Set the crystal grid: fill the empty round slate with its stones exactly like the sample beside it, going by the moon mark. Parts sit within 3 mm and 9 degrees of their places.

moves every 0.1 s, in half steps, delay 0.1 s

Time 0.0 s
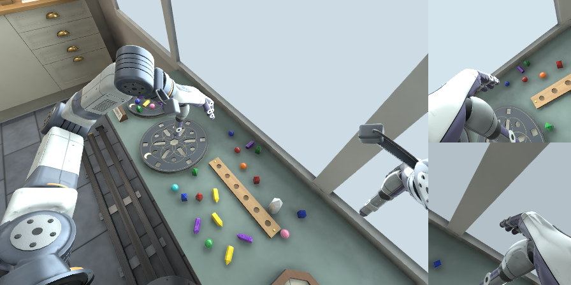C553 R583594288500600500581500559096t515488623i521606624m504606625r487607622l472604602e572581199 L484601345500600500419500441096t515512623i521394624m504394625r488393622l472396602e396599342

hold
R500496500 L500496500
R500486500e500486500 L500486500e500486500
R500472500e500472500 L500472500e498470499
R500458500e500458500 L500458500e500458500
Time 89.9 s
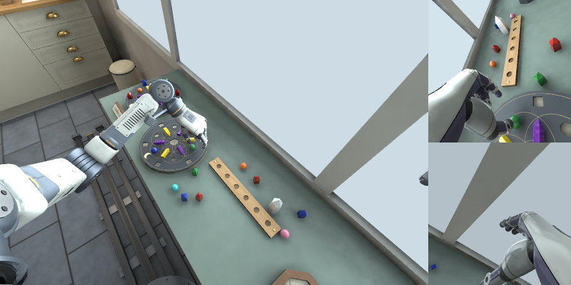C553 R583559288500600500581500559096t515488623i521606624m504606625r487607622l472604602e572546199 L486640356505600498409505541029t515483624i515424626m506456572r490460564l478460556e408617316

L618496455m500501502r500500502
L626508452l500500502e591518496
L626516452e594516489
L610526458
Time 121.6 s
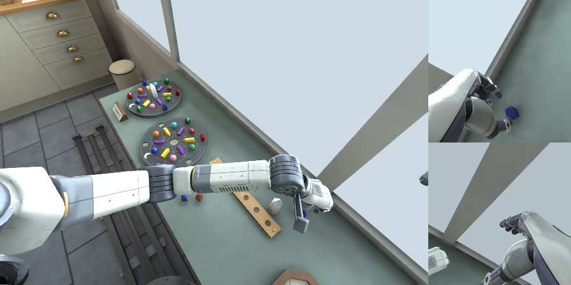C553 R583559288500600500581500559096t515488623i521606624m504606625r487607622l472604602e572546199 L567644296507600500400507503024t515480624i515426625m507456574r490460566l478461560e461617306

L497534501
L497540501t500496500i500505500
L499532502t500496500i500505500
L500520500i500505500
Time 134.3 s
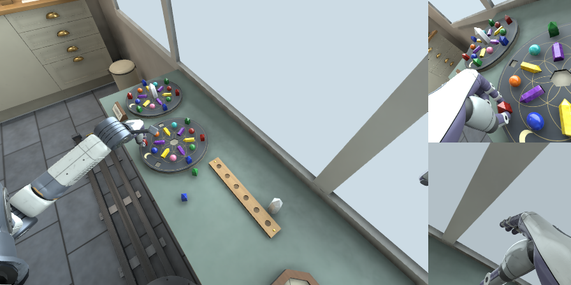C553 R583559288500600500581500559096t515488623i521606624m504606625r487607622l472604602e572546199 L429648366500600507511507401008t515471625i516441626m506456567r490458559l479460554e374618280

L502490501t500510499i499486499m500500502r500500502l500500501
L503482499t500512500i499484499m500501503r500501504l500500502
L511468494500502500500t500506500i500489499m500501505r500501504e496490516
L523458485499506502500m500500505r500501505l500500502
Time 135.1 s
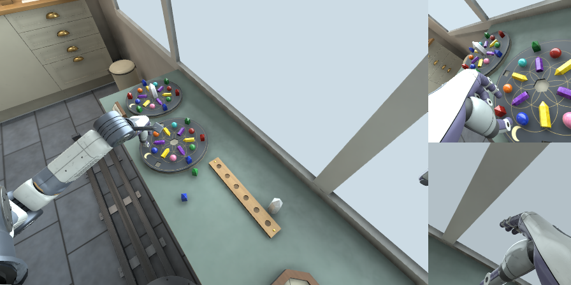C553 R583559288500600500581500559096t515488623i521606624m504606625r487607622l472604602e572546199 L443637358500600507502507400024t515480625i515426625m506456573r490460565l478460558e377618287

L620498428500526500500e548520537
L620502428500526500500l500501501e559524535
L614508432498524499500e567528526
L608516436498522499500l501500500e569528516
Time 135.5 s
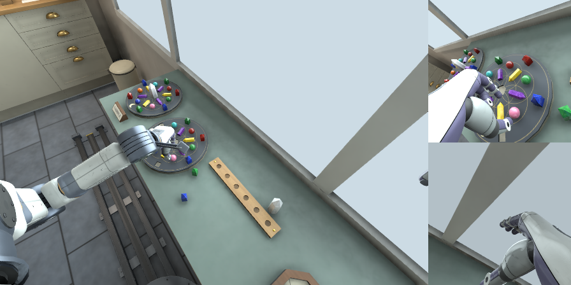C553 R583559288500600500581500559096t515488623i521606624m504606625r487607622l472604602e572546199 L466637343501600507484507402024t515480625i515426625m506456574r490460566l478461560e388623293

L586526447498518499500e554524504
L564532460500514500500e538518495
L536528478e518510492
L515522489e505506491
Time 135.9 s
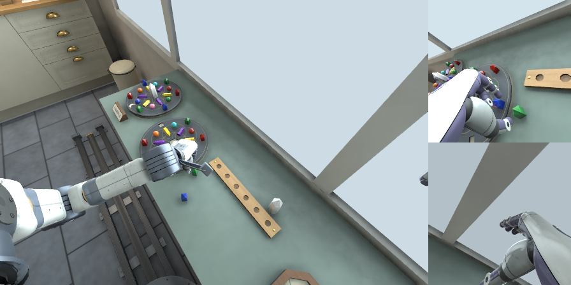C553 R583559288500600500581500559096t515488623i521606624m504606625r487607622l472604602e572546199 L480642335501600507475507403024t515480625i515426625m506456574r490460566l479461560e397627293

L503512497
hold
hold
hold
L500516500t500494500i500504500
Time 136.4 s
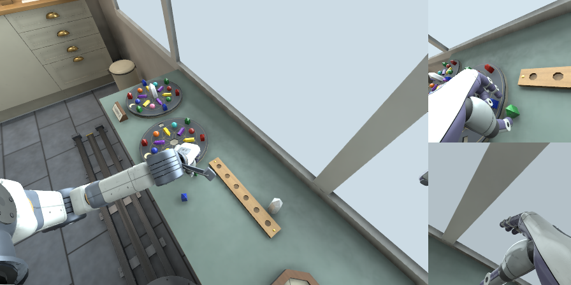C553 R583559288500600500581500559096t515488623i521606624m504606625r487607622l472604602e572546199 L481644334501600507475507403024t515480625i515426625m506456574r490460566l479461560e397627293

L499534502
L500538500t500494500i500504500
L500530500t500495500i500504500
L500518500t500495500i500504500
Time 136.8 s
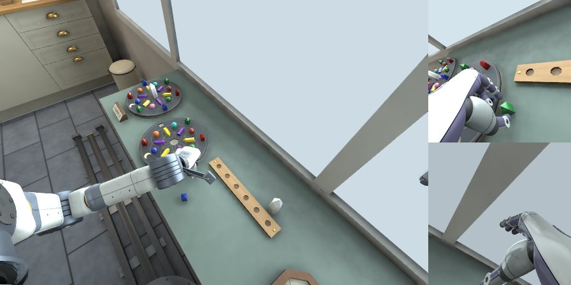C553 R583559288500600500581500559096t515488623i521606624m504606625r487607622l472604602e572546199 L481651334501600507475507403014t515473625i515431625m506456574r490460566l479461560e395628290

L500512500t500495500i500504500
L500504500t500495500i500504500
Lt500495500i500504500
Lt500495500i500505500
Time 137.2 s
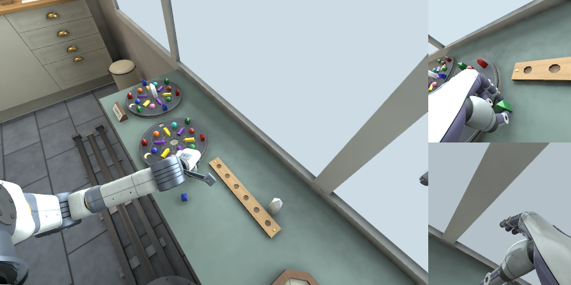C553 R583559288500600500581500559096t515488623i521606624m504606625r487607622l472604602e572546199 L481652334501600507475507403006t515467625i516435625m506456574r490460566l479461560e395628290

Lt500495500i500505500
Lt500498500i500501500
Lt500495498i500504498m500500499l500500499
Lt500494497i501506498m500500497r500500497l500500497
L499494502500502500500t500492497i501507498
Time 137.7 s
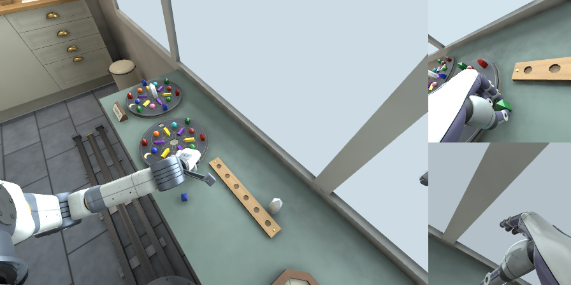C553 R583559288500600500581500559096t515488623i521606624m504606625r487607622l472604602e572546199 L481651334501600507475507403004t515466625i515437625m506456574r490460566l479461559e395628290

L497486501500504500500t500493498m500500497
L490472503500512500500m500500497r500500497l501499498
L481462504498526499500m500500497l501499498
L465456508498546499500
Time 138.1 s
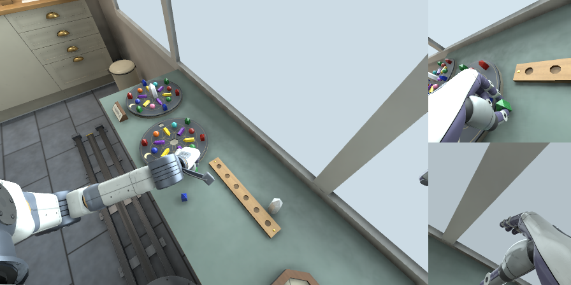C553 R584559288500600500581500559096t515488623i521606624m504606625r487607622l472604602e572546199 L479647335502600507466507406004t515465624i516437625m506456569r490460561l479460555e391625293

L451462511500566500500m500500497r500499498l500500498
L442474512500580500500
L438488511500586500500
L440494511498584499500
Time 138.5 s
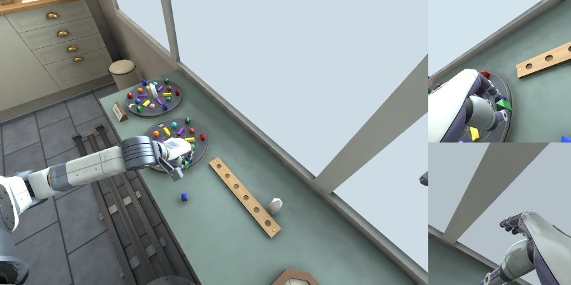C553 R583559289500600500581500559096t515488623i521606624m504606625r487607622l472604602e572546199 L468641337504600505425506435004t515465624i516437625m507456567r490459559l478460554e367601301

L446498512499578497500
L453498512499570497500
L455502513500566500500e478418519
L457504511500562500500e492480499
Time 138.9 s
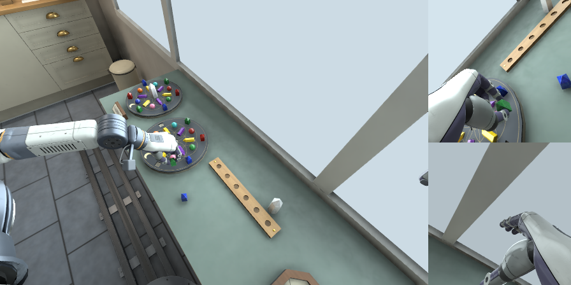C553 R583559288500600500581500559096t515488623i521606624m504606625r487607622l472604602e572546199 L458641339506600502402506480004t515465624i516437625m507456566r490459559l478460554e357576307

L458504510500560500500e498528482
L459508508499562497500e509554482
L459516508499564497500e519560490
L463522507498556499500e522542504
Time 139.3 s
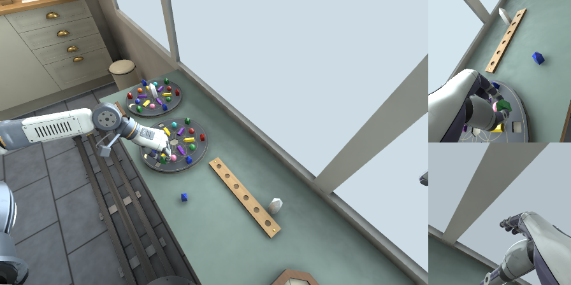C553 R583559288500600500581500559096t515488623i521606624m504606625r487607622l472604602e572546199 L450643341507600499403507522004t515465624i516437625m507456566r490459559l478460554e358584304

L474520505500540500500
L486514503500522500500
L493508502502510501500
hold
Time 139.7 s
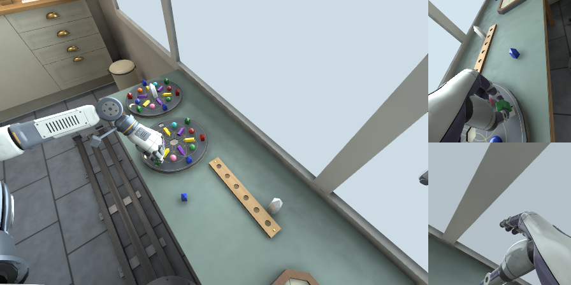C553 R583559289500600500581500559096t515488623i521606624m504606625r487607622l472604602e572546199 L446646342507600497409508540004t515465624i516437625m507456566r490459559l478460554e360586306

L500500500499500502500
Lt502493499r500499499
hold
hold
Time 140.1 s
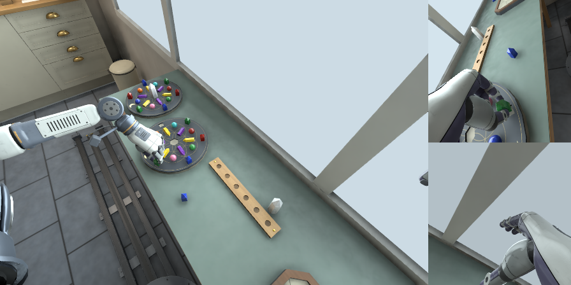C553 R583559288500600500581500559096t515488623i521606624m504606625r487607622l472604602e572546199 L446646342507600497409507540004t515465625i516437625m507456566r490459559l478460554e360586306

L496500500502498501500
L493500502502496501500
L496502500
L500504500
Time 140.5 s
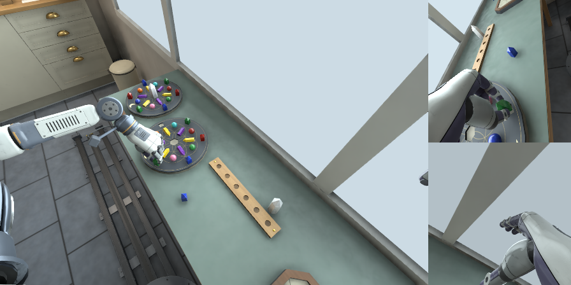C553 R583559288500600500581500559096t515488623i521606624m504606625r487607622l472604602e572546199 L445646342506600498408507539004t516465625i516437625m507456566r490458559l478460554e360586305

L500506500
L500508500
L500508500
L500508500
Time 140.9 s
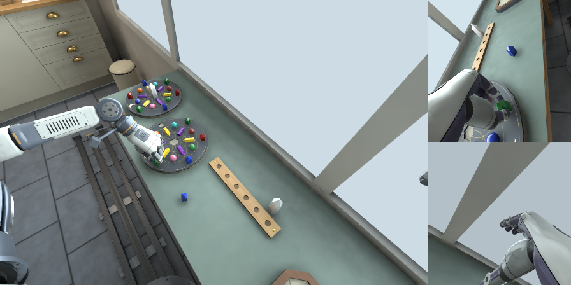C553 R583559288500600500581500559096t515488623i521606624m504606625r487607622l472604602e572546199 L445647342506600498408507539003t516465625i516437625m507456566r490458559l478460554e360587305

L500508500
hold
L498506499
hold
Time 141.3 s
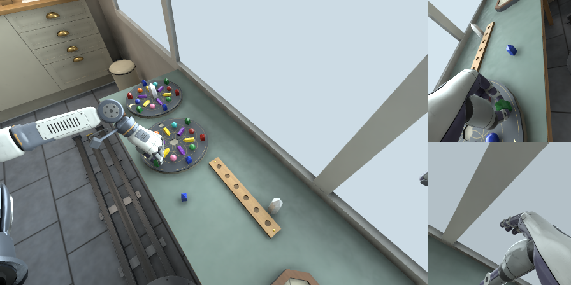C553 R583559288500600500581500559096t515488623i521606624m504606625r487607622l472604602e572546199 L445648342507600498408507539003t516465625i515437625m507456566r490458559l478460554e360587305

hold
L498496499
L498490499
L498490499
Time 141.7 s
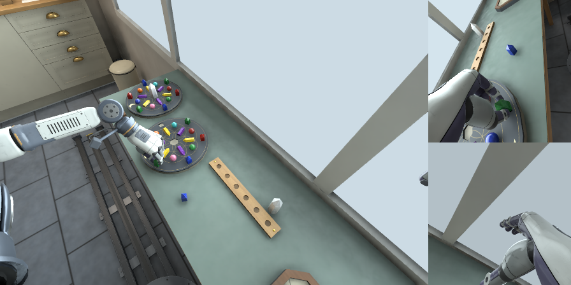C553 R583559288500600500581500559096t515488623i521606624m504606625r487607622l472604602e572546199 L445647342506600498408507539004t516465625i515437625m507456566r490458559l478460554e360587305

Lt500493498
hold
hold
L503500499510504497500
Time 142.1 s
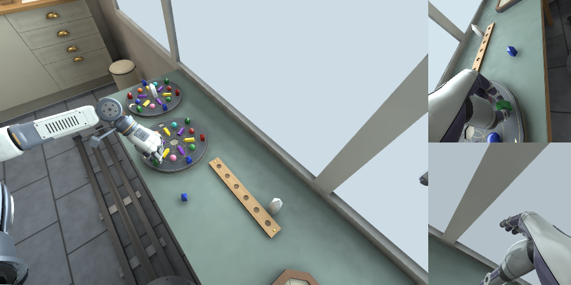C553 R583559288500600500581500559096t515488623i521606624m504606625r487607622l472604602e572546199 L445646342506600498408507539004t516465625i515437625m507456566r490458559l478460554e360587305

L503500499519508496500
L501502498516506498500
L500504500
L500506500
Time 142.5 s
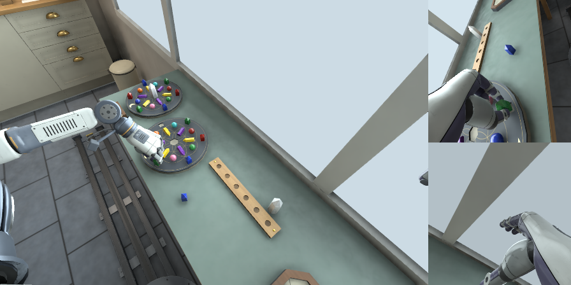C553 R583559288500600500581500559096t515488623i521606624m504606625r487607622l472604602e572546199 L445647342508599507410504542004t516465625i515437625m507456566r490458559l478460554e359588303

L500508500
L500508500
L500506500
L500504500
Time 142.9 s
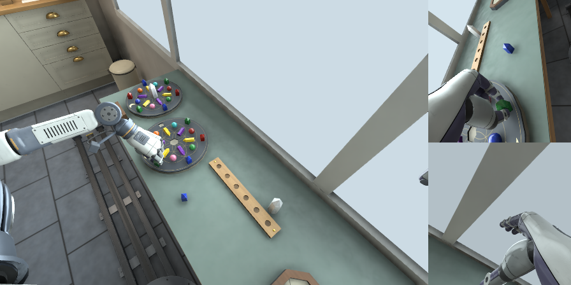C553 R583559289500600500581500559096t515488623i521606624m504606625r487607622l472604602e572546199 L445648342508599507410505542004t516465625i515437625m507456566r490458559l478460554e359588303

L500504500
hold
hold
hold
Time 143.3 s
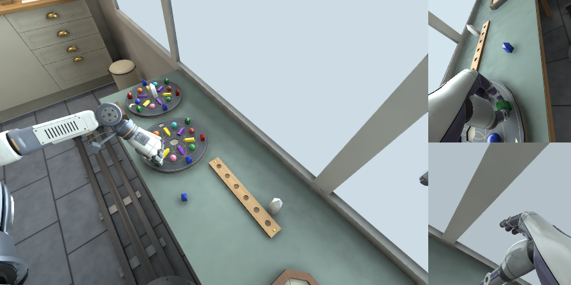C553 R583559288500600500581500559096t515488623i521606624m504606625r487607622l472604602e572546199 L445649342508599507410505542004t516465625i515437625m507456566r490458559l478460554e359588303

L500500500t499497499i500503499
L500498500t501500500i500501500
Lt500502500i500498500
L500496500t500504500i500496500
L500490500t500514499i500489500m500500502r500500502l500500502
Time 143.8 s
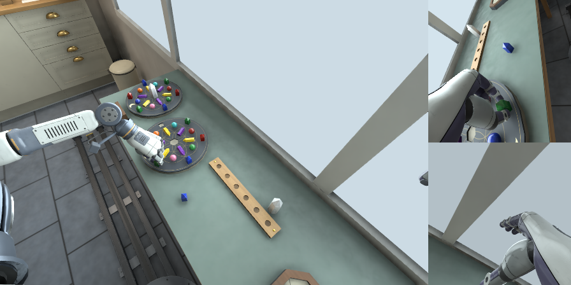C553 R583559288500600500581500559096t515488623i521606624m504606625r487607622l472604602e572546199 L445648342508599507410505542007t516467625i515435625m507456566r490458559l478460554e359588303

L500482500t500515499i500488500m500499503r500501504l500501504
L503468497t500511499i500494500m500501505r500501505
L507456494500498500500t499504500m500500505r500501505l501501504e493484502
L519454479497490501500m500501504r500500502l501500502e493494495
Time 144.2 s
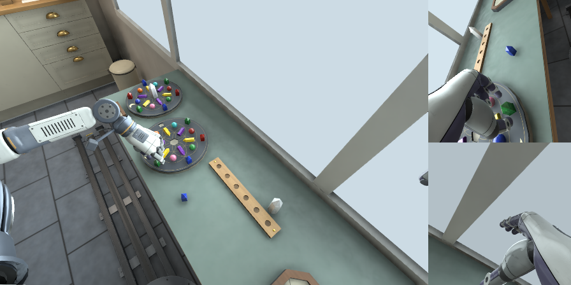C553 R583559288500600500581500559096t515488623i521606624m504606625r487607622l472604602e572546199 L446641342508599507409504541025t515481624i515425625m507456572r490460564l479461558e358586303

L531458463496482500500m500500503r500500502l501500502e498518482
L550474442496472500500l500500501e500528477
L567488425494462500500e503522482
L578506412492456499500e510522491
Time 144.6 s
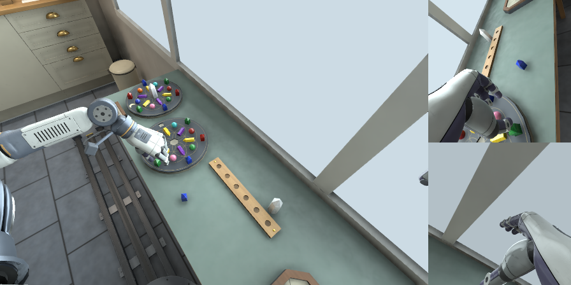C553 R583559288500600500581500559096t515488623i521606624m504606625r487607622l472604602e572546199 L457637329506600504402505521024t515481625i515426625m507457574r490460566l479461560e358590299

L582516409492454499500e517536494
L574524417493458497500e527554487
L563528430493464497500e533568474
L544526452495474496500e531562469
